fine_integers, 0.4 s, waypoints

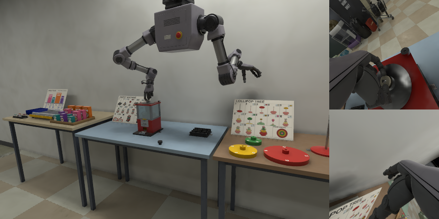R 480 -354 434, 5 -39 -92, 70 -64 31, 96, tips 15 -12 123, 26 105 124, 5 106 125, -16 106 122, -40 102 103. L 75 379 276, 10 0 -100, 91 41 9, 11, tips 15 -27 109, 22 -62 110, 5 -45 62, -12 -43 56, -28 -40 50. Base. Camera -1174 -740 524, 78 59 -20, 60 -80 -4
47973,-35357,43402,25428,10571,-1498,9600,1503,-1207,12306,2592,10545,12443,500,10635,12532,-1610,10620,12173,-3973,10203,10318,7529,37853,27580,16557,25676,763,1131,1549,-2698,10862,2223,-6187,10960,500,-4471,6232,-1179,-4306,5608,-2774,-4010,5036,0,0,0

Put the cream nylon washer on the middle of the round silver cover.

47976,-35368,43425,25429,10572,-1498,9600,1499,-1201,12307,2591,10539,12445,500,10631,12533,-1610,10615,12175,-3972,10200,10320,7530,37828,27245,16550,25684,784,0,1791,-3815,10389,2135,-5305,10511,500,-4473,6224,-1170,-4314,5610,-2753,-4018,5029,-3,13,0
